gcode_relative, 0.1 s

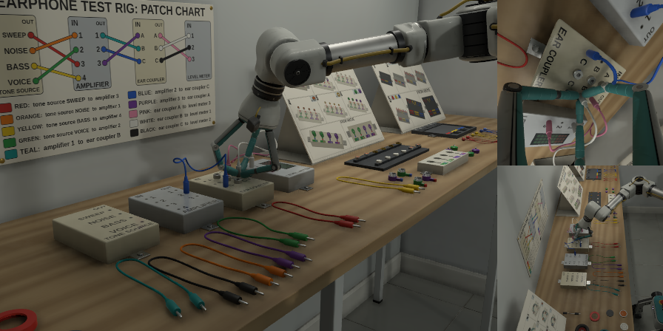R 735 -262 25, 37 -1 -93, 93 0 37, 8, tips 0 -9 171, 10 5 172, -10 5 173. Base. Camera 68 509 318, 62 -75 -25, -77 -64 0

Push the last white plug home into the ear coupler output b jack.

G91 G1 X0.1 Y0.2 Z3.8 A0.0 B0.0 C0.0 S79.1
M100 (thumb) 0.0 -5.5 2.2
M100 (index) 8.9 5.6 3.3
M100 (middle) -9.3 5.2 4.2
M100 (base) 0.3 0.0 0.0
